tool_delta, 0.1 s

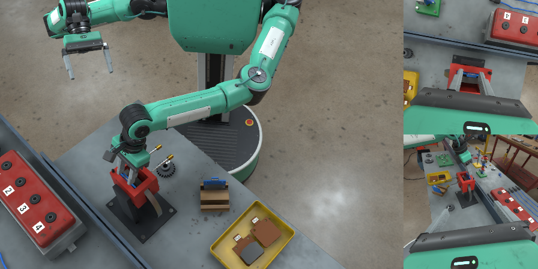R -350 853 821, 27 53 -80, -87 -22 -44, 110. L -225 960 513, -26 93 -24, -72 -2 70, 38. Base. Camera 1228, 0 83 56, 100 0 0

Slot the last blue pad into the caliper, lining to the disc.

R500500500 L496494476501500496500 B500500500
